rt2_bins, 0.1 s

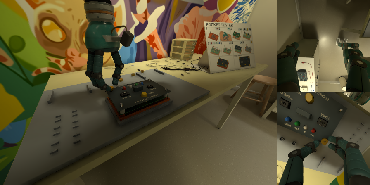R 445 -111 80, -2 3 -100, -48 87 4, 23, tips 0 -21 145, 12 20 146, -12 20 147. L 338 506 386, 0 0 -100, 0 -100 0, 126, tips 0 75 145, 12 -74 147, -12 -74 147. Base. Head -31 31. Camera 175 -47 207, 73 -44 -51, -52 -86 0

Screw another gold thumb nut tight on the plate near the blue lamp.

0 132 126 133 128 128 145 202 128 128 128 128 128 128 128 128 128 128 128 128 128 128 128 0 128 128 128 128 128 128 128 128 128 128 128 128 128 128
